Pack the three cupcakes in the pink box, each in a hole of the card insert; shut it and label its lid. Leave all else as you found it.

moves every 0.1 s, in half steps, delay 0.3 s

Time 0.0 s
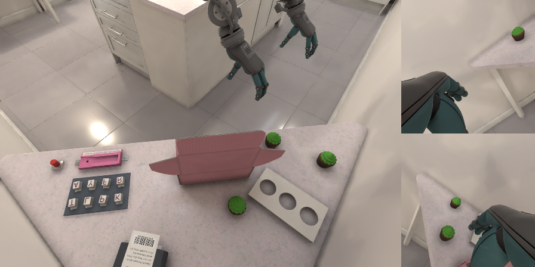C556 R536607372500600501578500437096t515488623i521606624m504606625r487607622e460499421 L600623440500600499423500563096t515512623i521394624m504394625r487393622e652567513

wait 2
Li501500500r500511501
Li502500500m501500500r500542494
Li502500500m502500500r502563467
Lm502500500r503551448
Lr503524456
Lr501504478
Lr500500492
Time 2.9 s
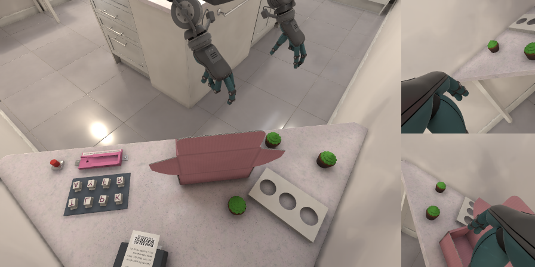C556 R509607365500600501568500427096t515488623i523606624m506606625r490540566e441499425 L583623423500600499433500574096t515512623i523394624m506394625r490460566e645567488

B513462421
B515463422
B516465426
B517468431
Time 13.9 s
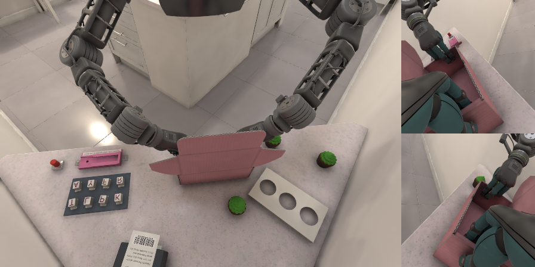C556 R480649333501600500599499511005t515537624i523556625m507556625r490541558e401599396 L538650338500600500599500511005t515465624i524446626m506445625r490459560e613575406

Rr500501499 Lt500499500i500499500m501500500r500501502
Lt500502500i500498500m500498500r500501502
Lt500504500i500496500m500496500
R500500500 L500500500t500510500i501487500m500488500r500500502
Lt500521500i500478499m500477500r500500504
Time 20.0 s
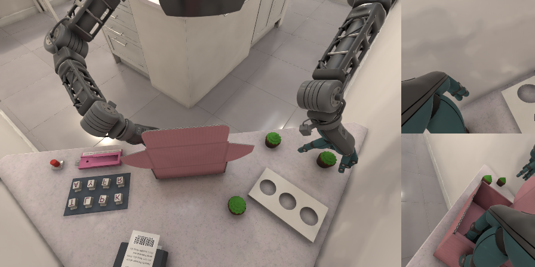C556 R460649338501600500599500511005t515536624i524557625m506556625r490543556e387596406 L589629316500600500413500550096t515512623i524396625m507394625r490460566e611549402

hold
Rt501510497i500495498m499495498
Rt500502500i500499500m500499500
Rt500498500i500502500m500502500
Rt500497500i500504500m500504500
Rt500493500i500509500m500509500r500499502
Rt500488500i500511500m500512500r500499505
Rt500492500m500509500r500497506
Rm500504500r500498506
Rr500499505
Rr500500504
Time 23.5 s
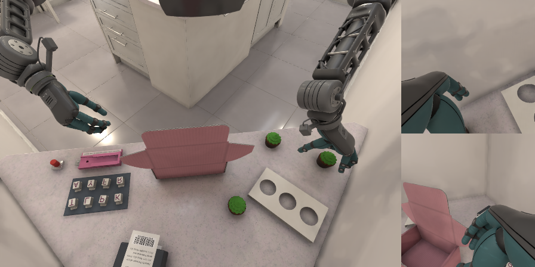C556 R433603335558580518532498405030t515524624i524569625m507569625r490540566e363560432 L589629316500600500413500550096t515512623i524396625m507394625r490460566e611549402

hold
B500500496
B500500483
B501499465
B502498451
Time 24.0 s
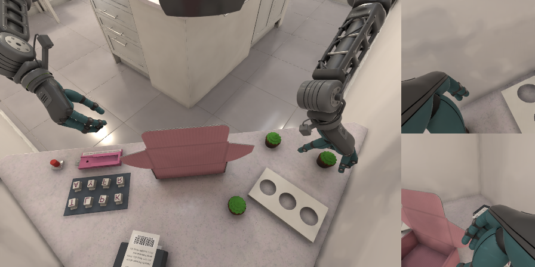C556 R432602335560578517528500404030t515524624i524569625m507569625r490540566e362558433 L589629316500600500413500550096t515512623i524396625m507394625r490460566e611549402

B502498448
B502499455
B501499471
hold
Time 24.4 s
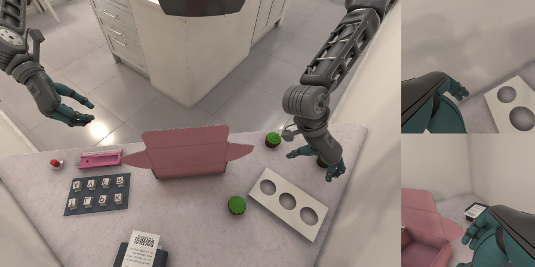C556 R420602341561578512519500402030t515524624i524569625m507569625r490540566e359558445 L574629308500600500418500558096t515512623i524396625m507394625r490460566e604549392

R501500502
hold
hold
hold
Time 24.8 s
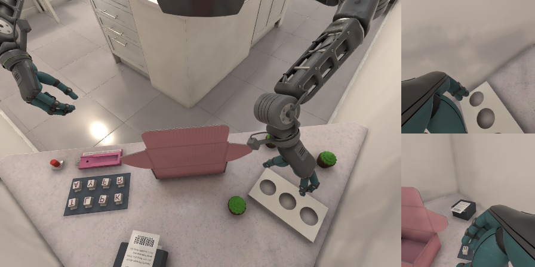C556 R408602349562578506510500401030t515524624i524569625m507569625r490540566e357558458 L558629302500600500424500565096t515512623i524396625m507394625r490460566e596549382

hold
hold
hold
hold
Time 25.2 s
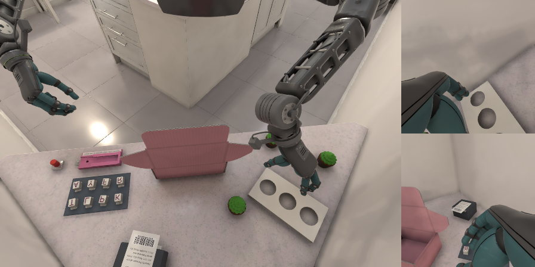C556 R408602349562578506511500401030t515524624i524569625m507569625r490540566e357558457 L559629302500600500424500565096t515512623i524396625m507394625r490460566e596549383

hold
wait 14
L510516492
L520536485
L529560475
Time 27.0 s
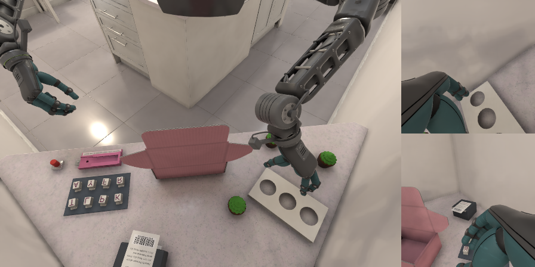C556 R408602349562578506510500401030t515524624i524569625m507569625r490540566e357558457 L559629302500600500424500565096t515512623i524396625m507394625r490460566e596549383

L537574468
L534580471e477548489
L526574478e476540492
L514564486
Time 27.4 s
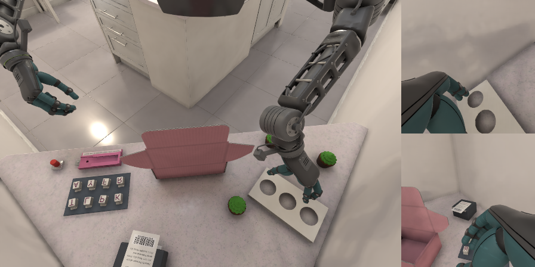C556 R408602349562578506510500401030t515524624i524569625m507569625r490540566e357558457 L564639298500600500424500565096t515512623i524396625m507394625r490460566e595554382

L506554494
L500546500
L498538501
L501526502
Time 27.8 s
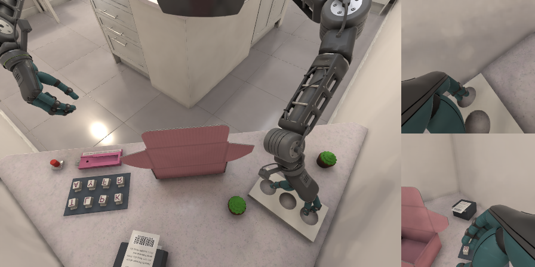C556 R408602349562578506510500401030t515524624i524569625m507569625r490540566e357558457 L569654293500600500424500565096t515512623i524396625m507394625r490460566e590563381

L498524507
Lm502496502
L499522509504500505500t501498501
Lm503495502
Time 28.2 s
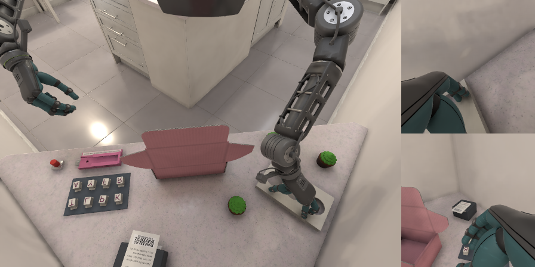C556 R409602348562578506510500401030t515524624i524569625m507569625r490540566e357558457 L569657292502600498423503564096t514514622i524396625m505397624r490460566e588567380

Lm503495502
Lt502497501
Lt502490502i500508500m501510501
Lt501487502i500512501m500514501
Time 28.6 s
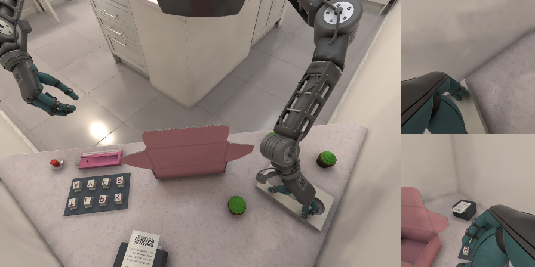C556 R409602348562578506510500401030t515524624i524569625m507569625r490540566e357558457 L569657292502600498423503564096t514514622i524396625m506392625r490460566e588567380

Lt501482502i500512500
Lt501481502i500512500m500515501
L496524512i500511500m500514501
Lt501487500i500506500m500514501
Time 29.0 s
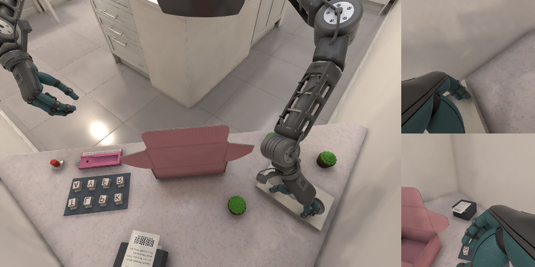C556 R409602348562578506510499401030t515524624i524569625m507569625r490540566e357558457 L569657292502600498423503564096t514511623i524403625m506394624r490460566e588567380

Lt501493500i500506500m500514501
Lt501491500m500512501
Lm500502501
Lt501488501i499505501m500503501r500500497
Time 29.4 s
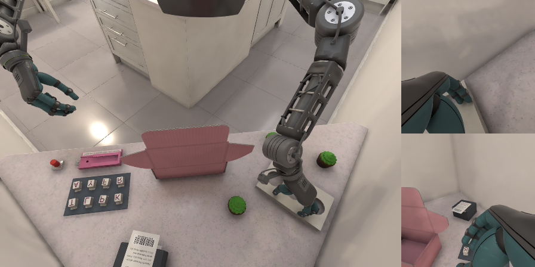C556 R409602348562578506510499401030t515524624i524569625m507569625r490540566e357558457 L569657292500600499423501564075t514499624i524412625m506405624r490460566e588567380

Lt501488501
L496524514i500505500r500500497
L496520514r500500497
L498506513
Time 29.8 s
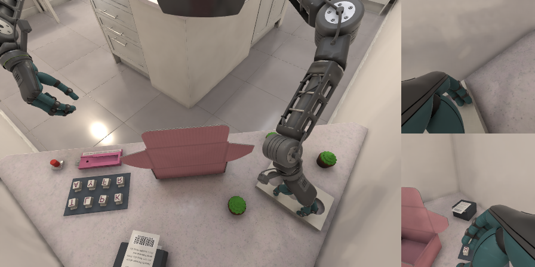C556 R409602348562578506510499401030t515524624i524569625m507569625r490540566e357558457 L569657292500600499423501564069t515496624i524415625m506409625r490460564e588567380

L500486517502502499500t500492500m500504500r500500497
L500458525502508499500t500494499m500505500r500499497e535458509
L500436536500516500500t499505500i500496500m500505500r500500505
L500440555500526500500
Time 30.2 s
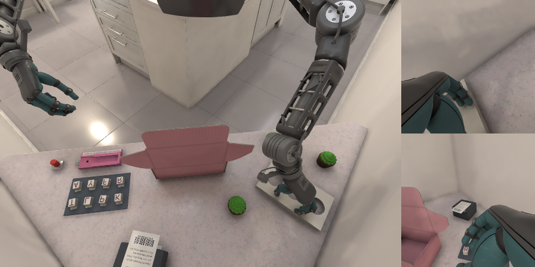C556 R408602348562578506510500401030t515524624i524569625m507569625r490540566e357558457 L568656293500600500424500564058t516487625i524419625m507410625r490460561e589566380

L500466553502524499500
L499488528t500502500r500500502
L497498503
hold
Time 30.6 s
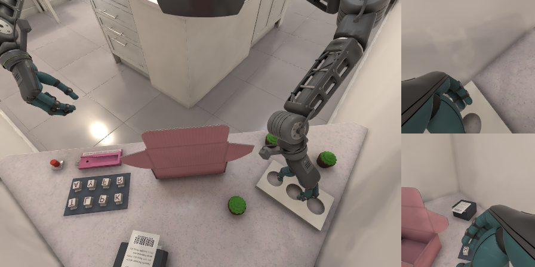C556 R408602348562578506510500401030t515524624i524569625m507569625r490540566e357558457 L568645302500600500433500575059t515490625i524416625m506415625r490460565e600557385

hold
hold
R500500500 L502502499t500511500i500489500m500489500
L506504498500498500500t500521498i500478499m500478500
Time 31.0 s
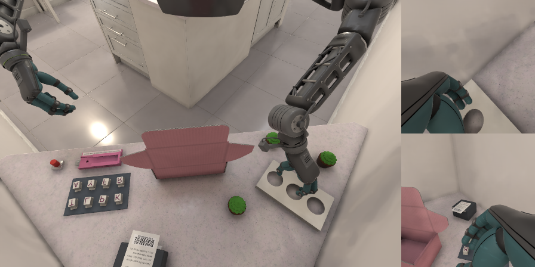C556 R408602348562578506510500401030t515524624i524569625m507569625r490540566e357558457 L568644304500600500435500576060t515491625i524416625m506416625r490460566e604555386

L508506497500494500500t500520498i500481499
L509510497500492500500
L511512496500492500500
L515514495500492500500
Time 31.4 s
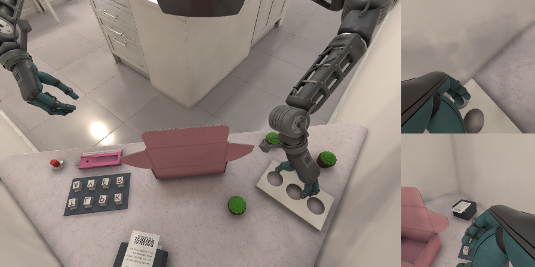C556 R408602349562578506510500401030t515524624i524569625m507569625r490540566e357558457 L569645304500600500434500575091t515505624i524399625m507400626r490460566e604555386

L517514494500490500500
L517516494500490500500
L517516494500490500500
L515514495500492500500
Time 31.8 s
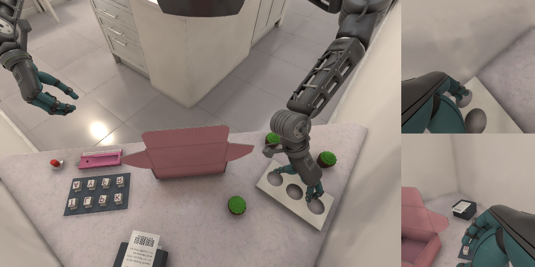C556 R408602349562578506510500401030t515524624i524569625m507569625r490540566e357558457 L572648303500600501430500571096t515513623i524394624m507394625r490460566e603557386

L511510496497492499500
L509510497498494501500
L508508497500496500500
L506504498500496500500
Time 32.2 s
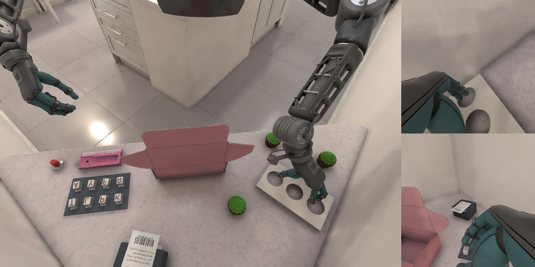C556 R408602349562578506510500401030t515524624i524569625m507569625r490540566e357558457 L575651302500600500425500566096t515513623i524394624m507394625r490460566e601559385

L502502499
hold
hold
hold
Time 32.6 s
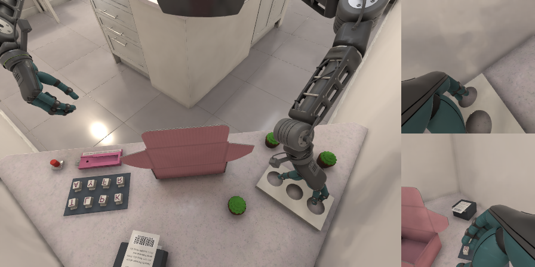C556 R408602349562578506510500401030t515524624i524569625m507569625r490540566e357558457 L576652301500600500423500563096t515513623i524394624m507394625r490460566e601561385

L500516500
L500532500
L500538500
L500534500e485514493
L500520500
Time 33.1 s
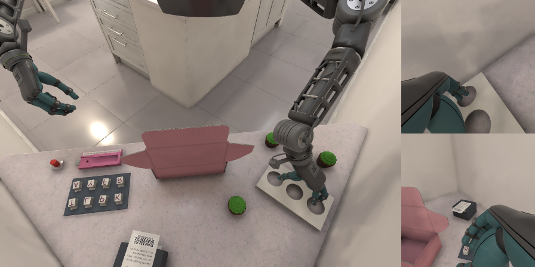C556 R408602348562578506510500401030t515524624i524569625m507569625r490540566e357558457 L576654301500600500423500563096t515513623i524394624m507394625r490460566e601562385

L500506500
hold
hold
Lt500488502i500512501m500512500
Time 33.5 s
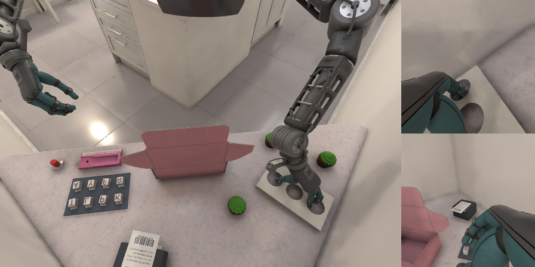C556 R408602349562578506510500401030t515524624i524569625m507569625r490540566e357558457 L576660301500600500423500563096t515513623i524394624m507394625r490460566e598565384

hold
Lt500485501i500513500m500512500
Lt500499500i500499500m499500500
Lt500496501i500500501m500501500r500500499
Lt501493502i500502501m500502500r500500497
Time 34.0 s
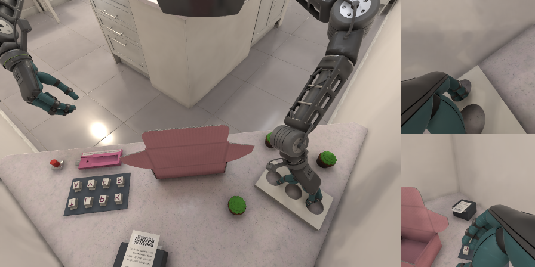C556 R408602349562578506510500401030t515524624i524569625m507569625r490540566e357558457 L576660301500600500423500563085t515504624i524405625m507404625r490460566e598565384

hold
L499496498i500505500m500504500r500500497
L499488498m499504500r500500497
L500474500
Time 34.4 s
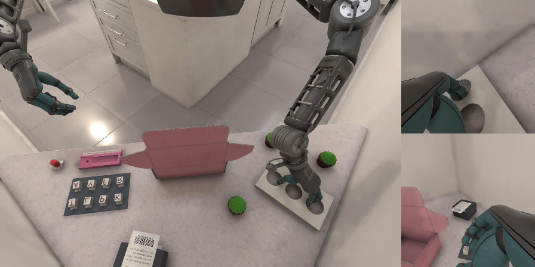C556 R408602349562578506510500401030t515524624i524569625m507569625r490540566e357558457 L576660301500600500423500563084t515503625i524404626m507403625r490460564e598565384

L498456507500504500500t500493501i500503501r500500497
L496440518502510499500
L492434532502520499500
Re501500502 L489440548500530500500r500499499e558452537
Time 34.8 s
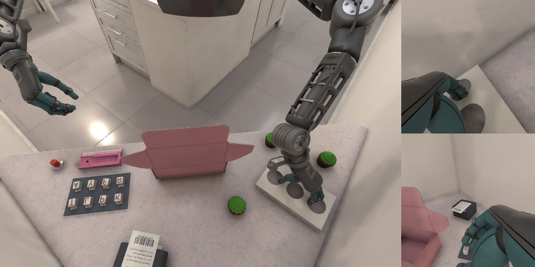C556 R408602349562578506510500401030t515524624i524569625m507569625r490540566e357558457 L576656301500600500423500564084t515503625i524405625m506404625r490460561e599563384

L484450558500536500500e560454545
L482456564500536500500
L481462562503536501500t499493500r500499499
L480466564503538501500e552494552
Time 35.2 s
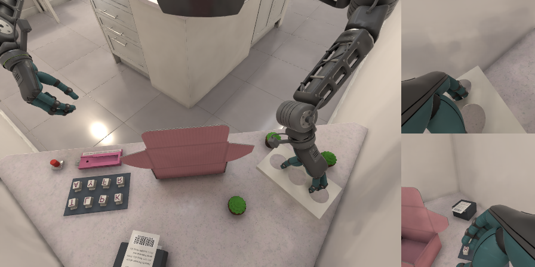C556 R408602348562578506510500401030t515524624i524569625m507569625r490540566e357558457 L574643309500600499435501576084t515503625i524404626m506404625r490459558e609554390

L478470565501538502500e551504554
L478476565500536500500
L475480562500536500500
L471488563503536501500
